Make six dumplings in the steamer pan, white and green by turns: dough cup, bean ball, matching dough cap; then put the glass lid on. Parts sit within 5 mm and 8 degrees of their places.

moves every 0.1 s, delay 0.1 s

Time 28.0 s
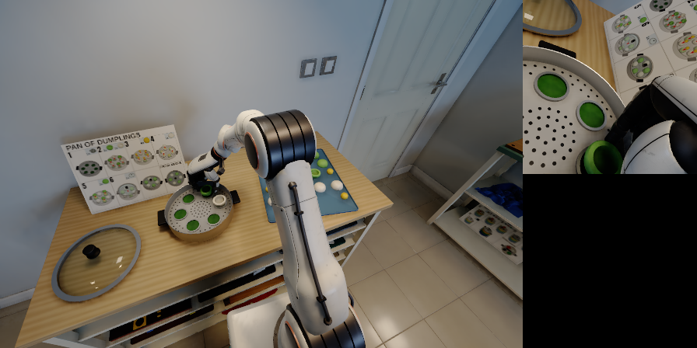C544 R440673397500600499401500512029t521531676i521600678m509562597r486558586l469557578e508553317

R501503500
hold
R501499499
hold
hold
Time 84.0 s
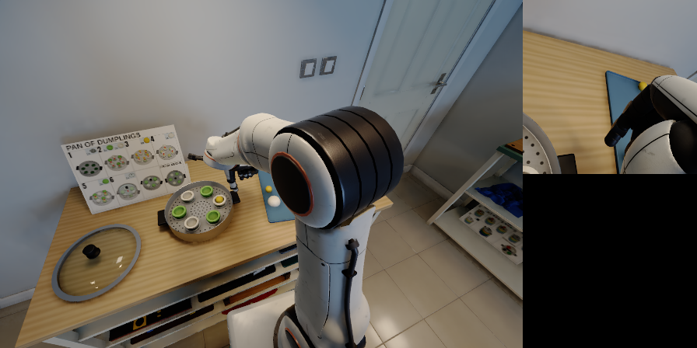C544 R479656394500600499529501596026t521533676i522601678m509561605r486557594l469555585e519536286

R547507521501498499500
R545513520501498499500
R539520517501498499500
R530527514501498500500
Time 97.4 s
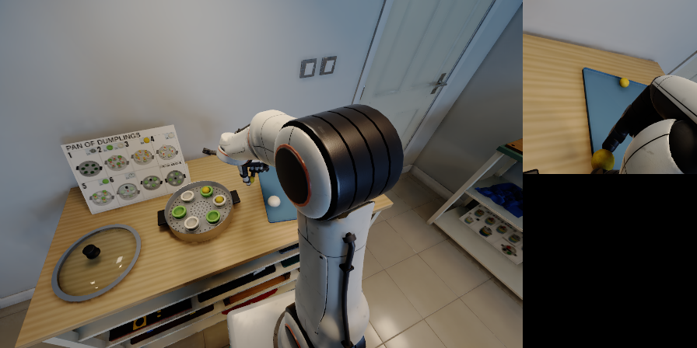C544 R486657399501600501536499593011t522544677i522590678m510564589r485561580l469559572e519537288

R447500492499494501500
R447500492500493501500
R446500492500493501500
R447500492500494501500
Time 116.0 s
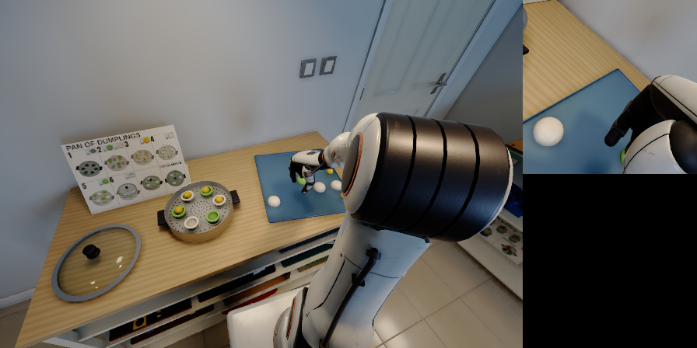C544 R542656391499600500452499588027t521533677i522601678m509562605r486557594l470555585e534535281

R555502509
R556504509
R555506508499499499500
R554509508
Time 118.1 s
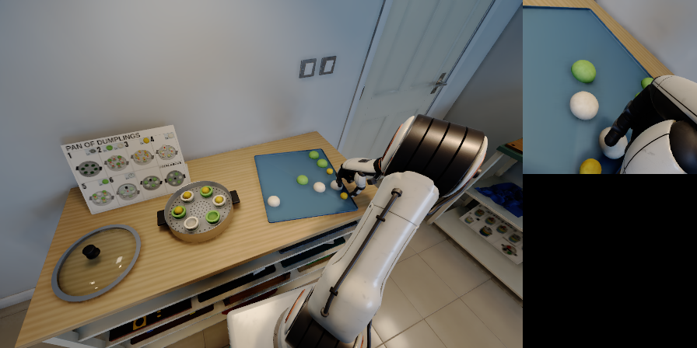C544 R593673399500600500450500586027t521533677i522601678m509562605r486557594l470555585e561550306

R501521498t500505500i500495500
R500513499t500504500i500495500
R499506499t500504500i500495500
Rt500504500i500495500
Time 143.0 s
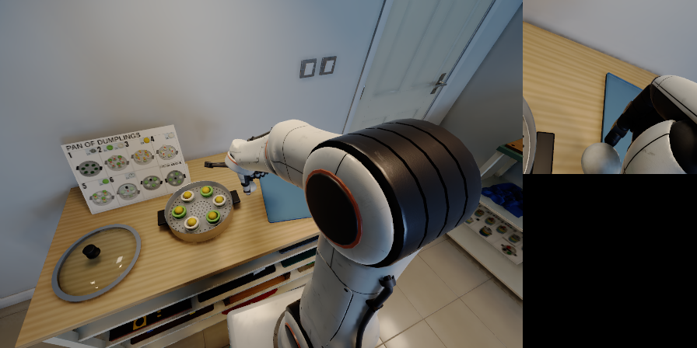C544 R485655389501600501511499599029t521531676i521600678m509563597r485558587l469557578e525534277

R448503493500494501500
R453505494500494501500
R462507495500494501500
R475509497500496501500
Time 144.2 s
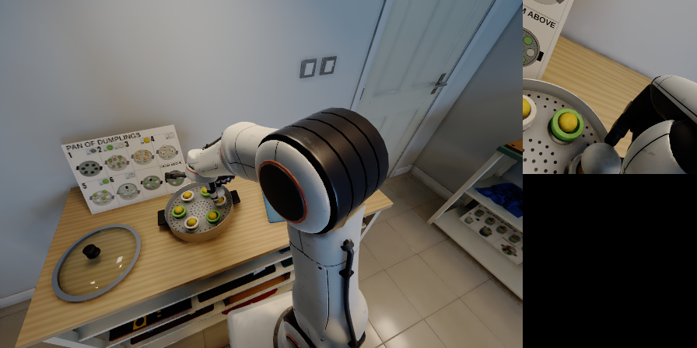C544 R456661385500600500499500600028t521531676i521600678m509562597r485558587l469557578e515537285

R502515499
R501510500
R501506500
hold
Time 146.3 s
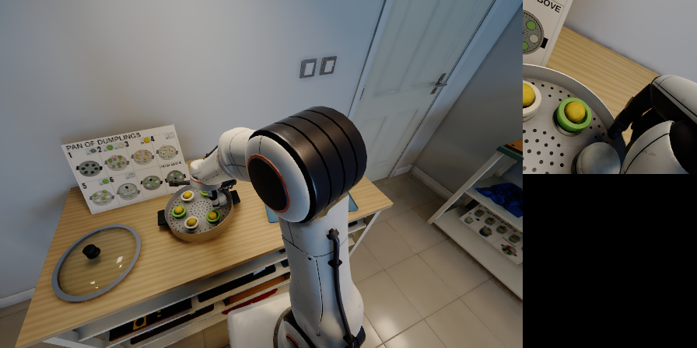C544 R456668385500600500499500600047t521519677i521614678m509561605r486558593l470555584e512538289

R515477503500502500500
R532478507499506500500
R546483510499509500500
R553488512500510500500
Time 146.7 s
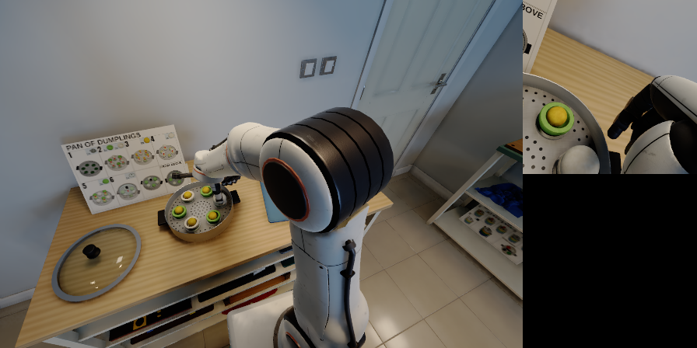C544 R463661386500600500503500600048t521519677i521614678m509562606r486557594l470555585e517536284

R555492513500511500500
R555495513500511499500
R555497513500511499500
R555498513500512499500
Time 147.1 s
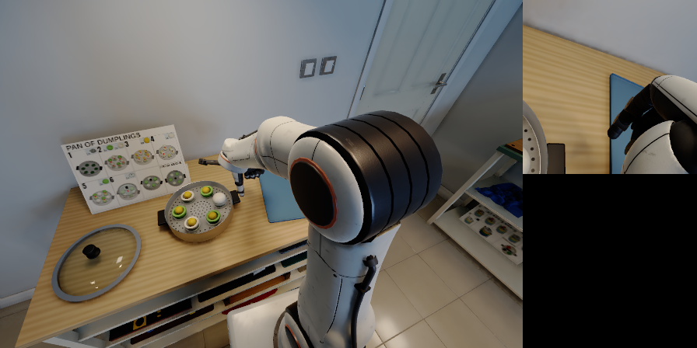C544 R486657392499600500519500598048t521519677i521614678m509562606r486557594l470555585e523535281

R554499513500512498500
R555499514501512498500
R554500514501511499500
R555500513500511499500
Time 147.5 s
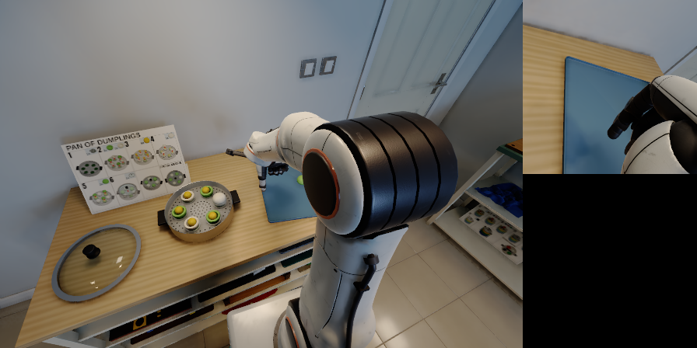C544 R509656398499600500535501594048t521519677i521614678m509562606r486557594l470555585e526535282

R555500513500511498500
R556501514501512498500
R555503513501512499500
R554505513500512499500
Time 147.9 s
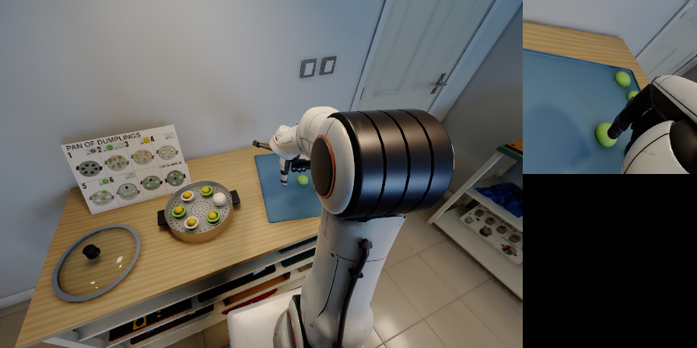C544 R533657405499600499550501586048t521519677i521614678m509562606r486557594l470555585e528536287

R554508513500512498500
R552512513501511498500
R549518512501511498500
R542524510501512498500
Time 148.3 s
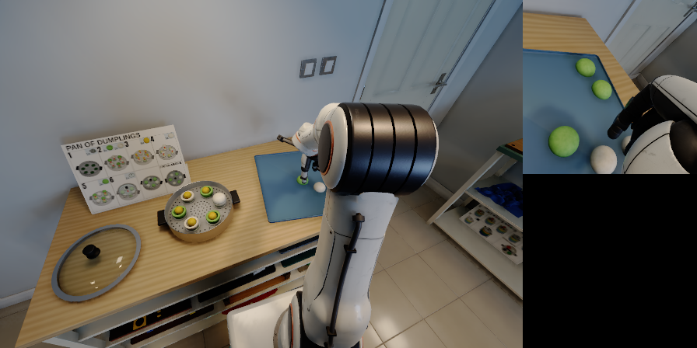C544 R556660410499600499564502577048t521519677i521614678m509562606r486557594l470555585e532539296

R531527508501511498500
R516524504501508498500
R506517501
R501507500501502499500
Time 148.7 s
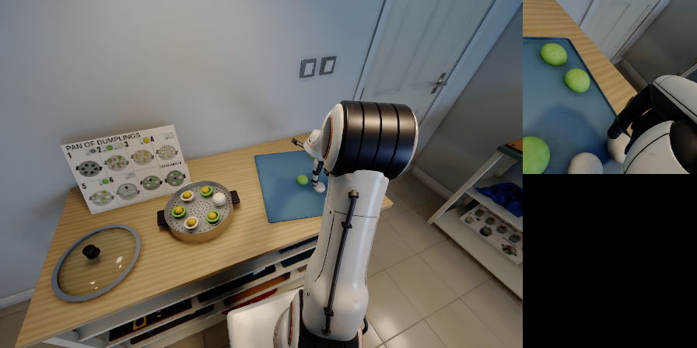C544 R569671414499600499575501566048t521519677i521614678m509562606r486557594l470555585e536544307

R499501500
hold
hold
hold
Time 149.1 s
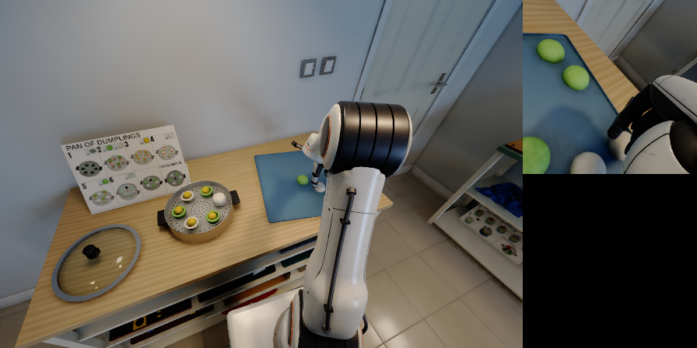C544 R569673414500600500576500565048t521519677i521614678m509562606r486557594l470555585e536544308

hold
R499500498
hold
hold
hold
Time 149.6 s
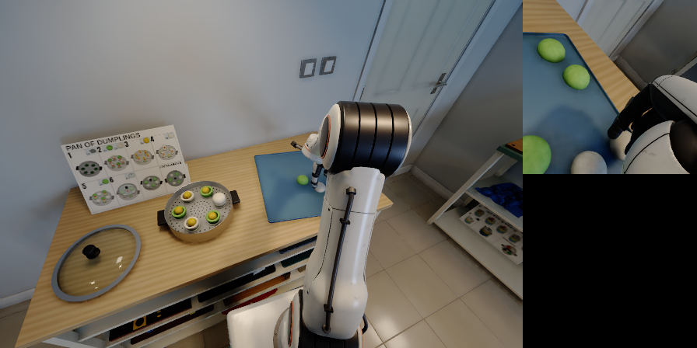C544 R569674414500600500576500565048t521519677i521614678m509562606r486557594l470555585e536544308

R500511498t500505500i500495500
R500522498
R500522498t500505500i500495500
R501514499t500504500i500494500
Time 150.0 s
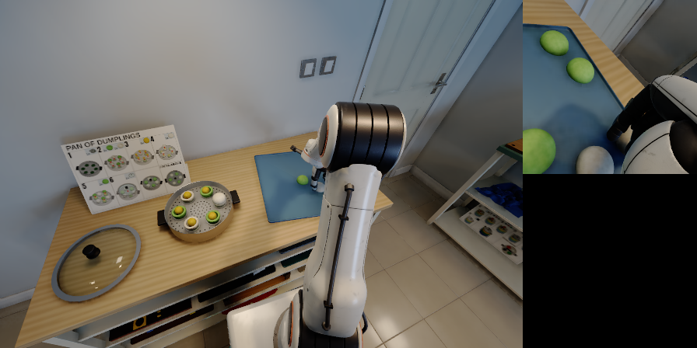C544 R569680413500600499576501565041t521523677i521610678m509562606r486557594l470555585e536546311

R500506499t500504500i500494500
R500501499t500504500i500494500
Rt500504500i500494500
Rt500505500i500494500
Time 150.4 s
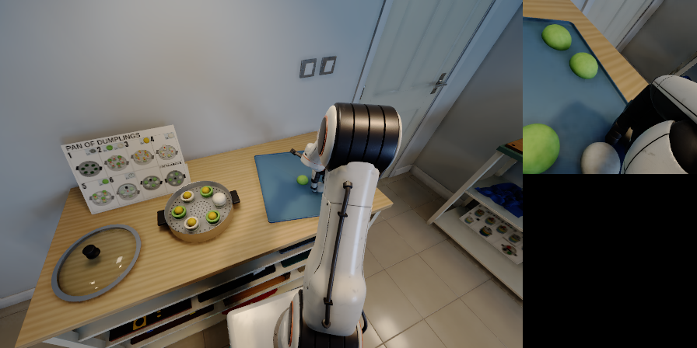C544 R569682413500600500576500565033t521528677i522603678m509562605r486557594l470555585e536547313

Rt500501500i500498500
Rt501503499i500496499m500500497r500501497l501500498
Rm500500495r500500496l501500496
R500498499t500506499i500495499r500500496
R500488499m500500496r500501496l500501497
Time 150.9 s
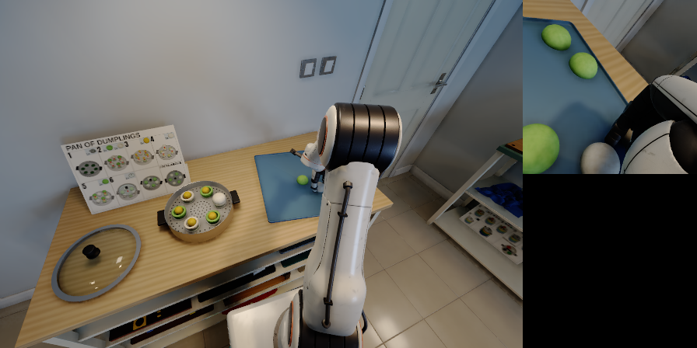C544 R569682413500600500576500565031t521528676i522601678m509562601r486557591l470555582e536547313

R498476498500499500500m500500496l500501497
R490463497500497500500i500495499r500501497
R481456496500495500500
R469458494500493500500
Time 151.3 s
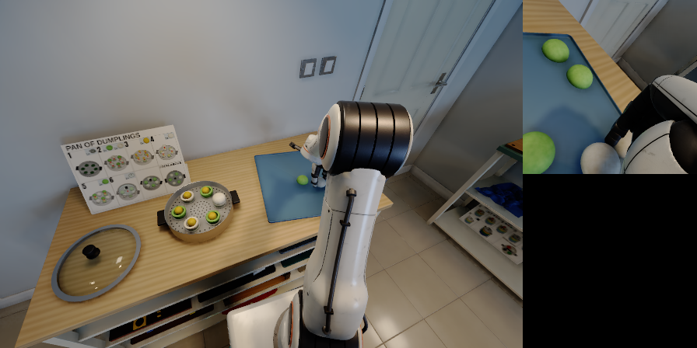C544 R566671413500600500574500567030t521530676i521600678m509562597r486558587l469557578e535544307

R458466493499492500500
R450476491499492500500
R447482491499492501500
R446488491499492501500
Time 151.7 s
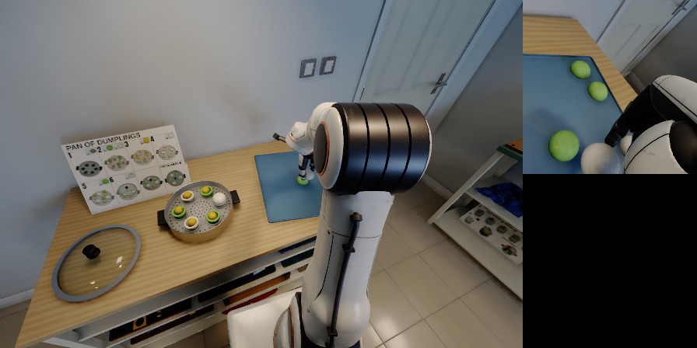C544 R548658410501600501567499575029t521530676i521600678m509562597r486558586l469556578e530538295

R444492491499492501500
R444496491499492501500
R444498491499492501500
R444499491499492501500
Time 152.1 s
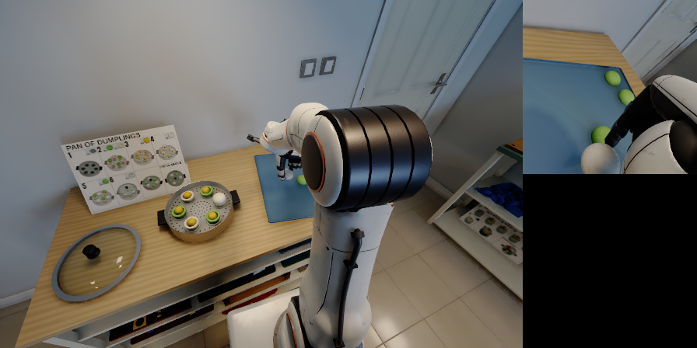C544 R525654406501600500558499582029t521530676i521599678m509562597r486558586l469556578e526537289

R444499491499492501500
R444500491499492502500
R444500491499492502500
R444500490500492501500
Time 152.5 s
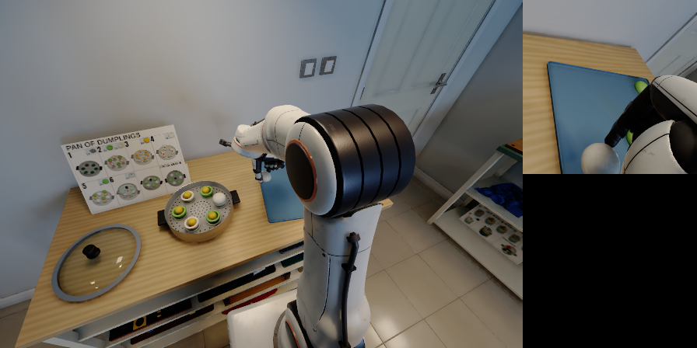C544 R501654403501600500548499588028t521531676i521599678m509562597r486558586l469556578e522537288

R444500491500492501500
R445500491499492501500
R445500491499492501500
R445500491500492502500
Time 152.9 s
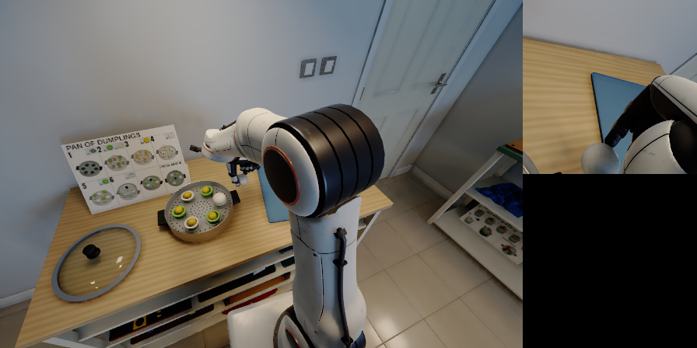C544 R477654399502600500537499593028t521531676i521599678m509562597r486558586l469556578e516538289

R444500491500492502500
R444500491499492501500
R445500491499492501500
R446501491500492501500
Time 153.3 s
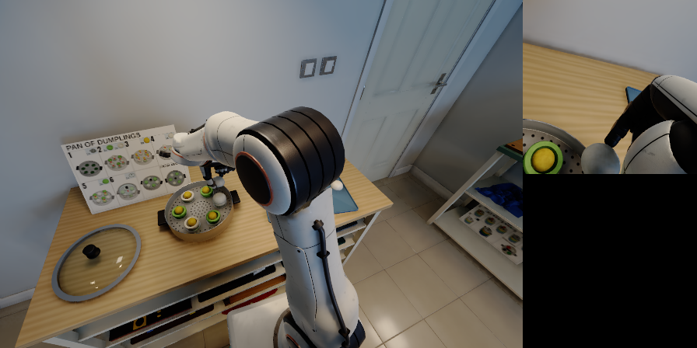C544 R452655395502600500527500596028t521531676i521599678m509562597r486558586l469556578e508540292

R447502491500492501500
R449504492500492502500
R453505493500492502500
R466506494500493501500
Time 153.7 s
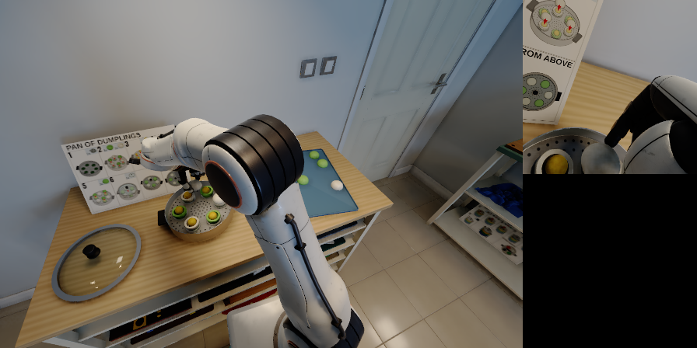C544 R429656391501600500515500599028t521531676i521599678m509562597r486558586l469556578e499544295

R478507496500495501500
R490505498
hold
hold
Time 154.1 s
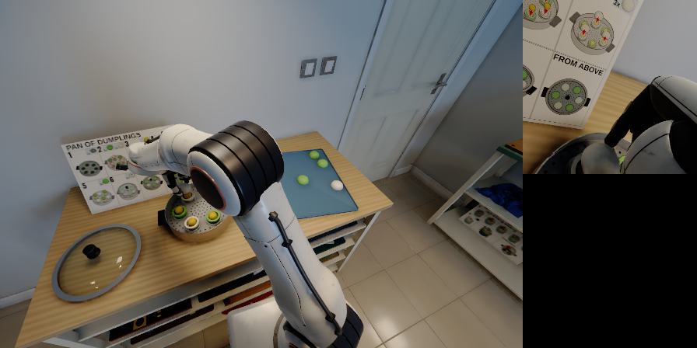C544 R420659390502600500509500600028t521531676i521599678m509562597r486558586l469556578e493548297

hold
R502499499500500501500
hold
R502503500
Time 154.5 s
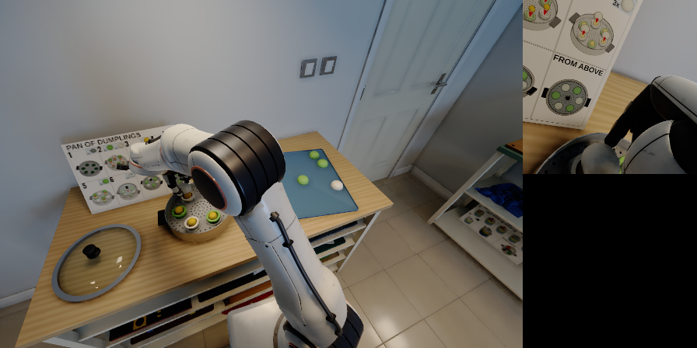C544 R421659390500600500509500600028t521531676i521599678m509562597r486558586l469556578e493547297

R502512500
R503518500
R503517500
R502512499
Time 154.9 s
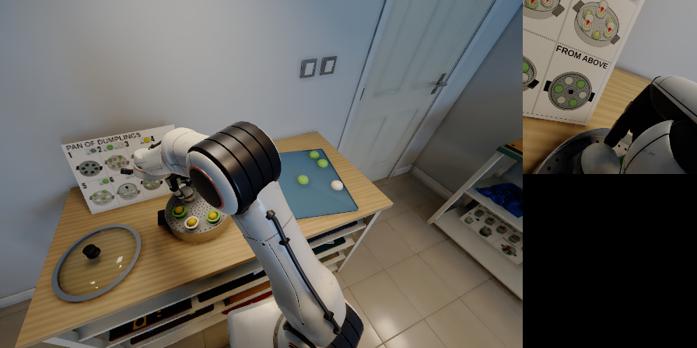C544 R421665390500600500509500600028t521531676i521599678m509562597r486558586l469556578e492549298

R501508499
R501504499
hold
hold
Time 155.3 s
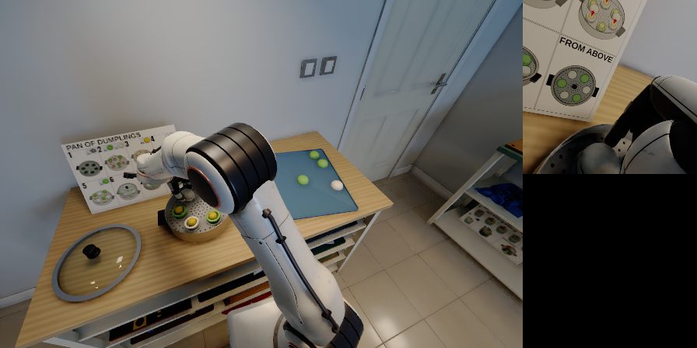C544 R421669390500600500509500600028t521531676i521599678m509562597r486558586l469556578e491550299

hold
hold
hold
R502498500
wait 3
Rt500501500i500498500
Rt499500500i500499500
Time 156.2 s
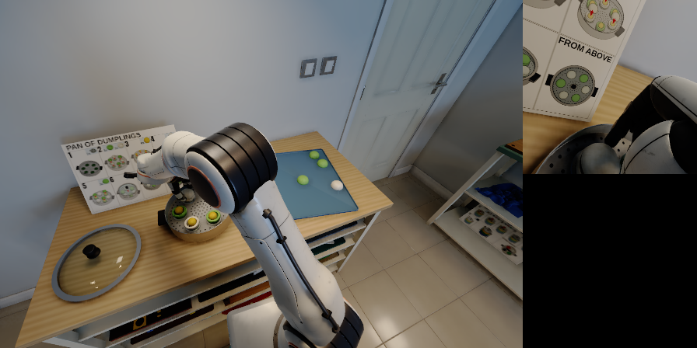C544 R421668390500600500509500600028t521531676i521599678m509562597r486558586l469556578e491550299

Rt500499500i500501500
Rt500498500i500502500
Rt500498500i500503500
Rt500497500i500503500
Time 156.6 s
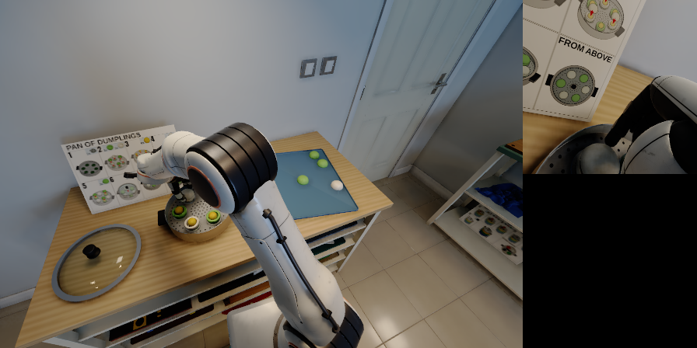C544 R421668390500600500509500600031t521529676i521601678m509562597r486558586l469556578e491550299

Rt500492500i500509500m500500503r500500503l500500502
Rt501490500i500511500m500500506r500498504l501499503
Rt501494500m500500506r500498504l501498504
Ri500504500m500500504r500500503l500500502
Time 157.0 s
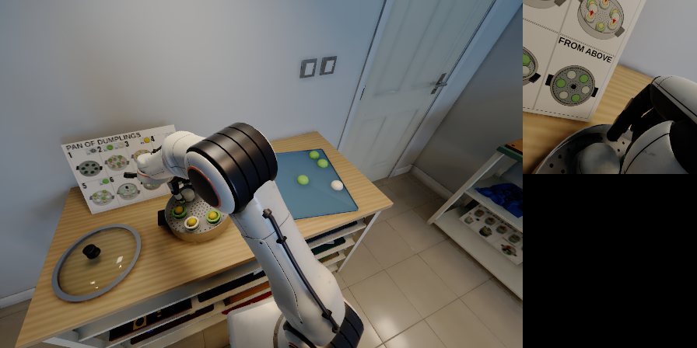C544 R421668390500600500509500600045t521520676i521612678m509561602r486557590l470556581e491550299

Rt500499500m500500502r500500503l500500502
Rm500500502r500501502l500500502
R503493500r500500502
R504484500
R515477501500499500500
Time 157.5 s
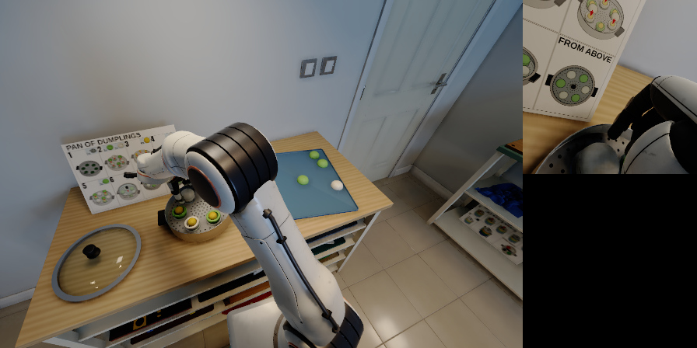C544 R422668390500600500509500600047t521519676i521614678m509561605r486557593l469555584e492549299

R532478504500498500500
R545482506500497500500
R552488507500497500500
R554492508500497500500
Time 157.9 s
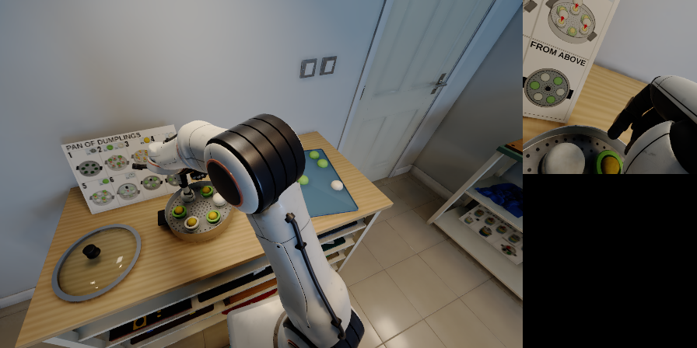C544 R433659392500600500507500600048t521519676i521614678m509561606r486557594l469555584e501544295

R554494508500497500500
R554496507500497499500
R555497507500497499500
R555498508500497500500
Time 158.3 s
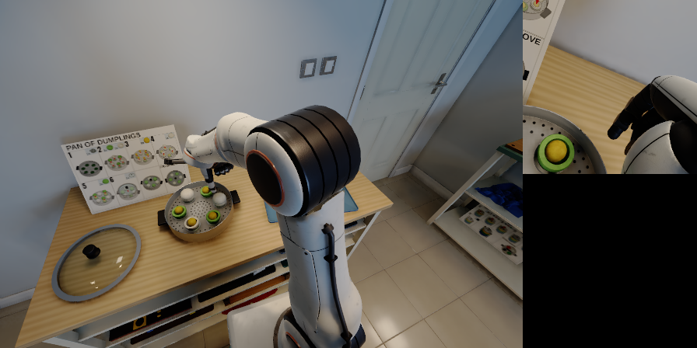C544 R456656396500600500501500600048t521519676i521614678m509561606r486557594l469555584e513538290

R555499508500497500500
R554499507500497499500
R553499507500496499500
R553499507500497500500
